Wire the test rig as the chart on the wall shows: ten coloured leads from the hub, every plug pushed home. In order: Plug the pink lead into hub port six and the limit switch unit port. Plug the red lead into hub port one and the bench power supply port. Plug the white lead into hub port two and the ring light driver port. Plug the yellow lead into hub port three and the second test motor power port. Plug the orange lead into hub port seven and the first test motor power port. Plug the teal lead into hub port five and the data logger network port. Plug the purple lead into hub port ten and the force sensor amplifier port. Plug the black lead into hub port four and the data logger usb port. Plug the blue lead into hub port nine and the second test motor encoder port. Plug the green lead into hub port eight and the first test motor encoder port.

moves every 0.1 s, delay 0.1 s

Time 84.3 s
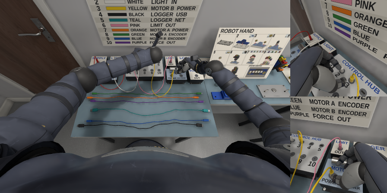C563 R545636366444583505509500600010t515529624i515565625m506543574r490540566l479539559e609598268 L491630385514587546590507458010t515471624i515435625m506456574r490460566l479461560e438585311 E500563

R501482494499499487500 L473497481491510513500
R502486490499500484500 L471501481491510513500e470493499
R505490486500500483500 L471503481491510512500e470492499
R508495485500499483500 L471503481491510512500
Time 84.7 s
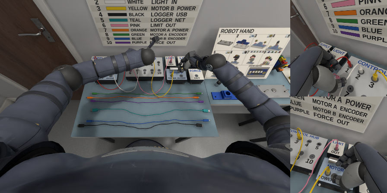C563 R548631362463593504508499600010t515529624i515565625m506543574r490540566l479539560e611595270 L478630376503594533581517443010t515471624i515435625m506456574r490460566l479461560e425582311 E500563

R509499485499499483500 L472504480491510513500
R510501486499500484500 L472504481491510513500
R510503486499500483500 L472504482491510512500
R510504485499499483500 L471504481491510512500
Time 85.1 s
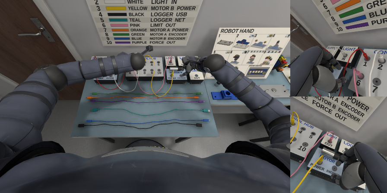C563 R553631355490599503507498600010t515529624i515565625m506543574r490540566l479539560e612593270 L464632367488597520565523428010t515471624i515435625m506456574r490460566l479461560e414580309 E500563

R509505486499499483500 L471505480491510513500e476489495
R510505486499500483500 L472505480492510513500
R509505486499500483500 L472504481492510512500
R510506486499499483500 L472505481491510512500
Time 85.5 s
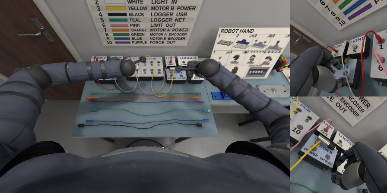C563 R558633349512599502506497600010t515529624i515565625m506543574r490540566l479539560e612593271 L453634359474596512551524417010t515471624i515435625m506456574r490460566l479461560e403576306 E500563

R509507487499499483500 L472505481491510512500
R510507487499500483500 L472505481491510513500
R510508487499500483500 L472506481491510513500e482490492
R510509487499500483500 L472507480491510512500e483489492
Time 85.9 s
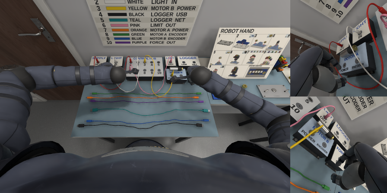C563 R563636344537593501504497600010t515529624i515565625m506543574r490540566l479539560e611594272 L440636350457590505533520408010t515471624i515435625m506456574r490460566l479461560e395573302 E500563

R509509487499500483500 L473508480492510512500
R509510487499500483500 L473509480492510513500
R509511487499499483500e495503503 L472510481491510513500
R509512487499499483500 L472512481491509512500
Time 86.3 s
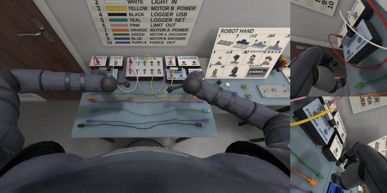C563 R568640338559581501503497600010t515529624i515565625m506543574r490540566l479539560e609596272 L427640342442581501515513402010t515471624i515435625m506456574r490460566l479461560e388570297 E500563

R509512489500500485500 L474512481492509512500
R508512489500500491500 L476512482493508511500
R507510491500500496500 L479511484494506508500
R507508493 L482509487497503504500
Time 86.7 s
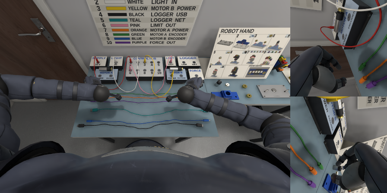C563 R572644333570571501502497600010t515529624i515565625m506543574r490540566l479539560e608598271 L416644334430571501502504400010t515471624i515435625m506456574r490460566l479461560e383569293 E500563

R505507494 L487506490
L493503495500500500500
hold
hold
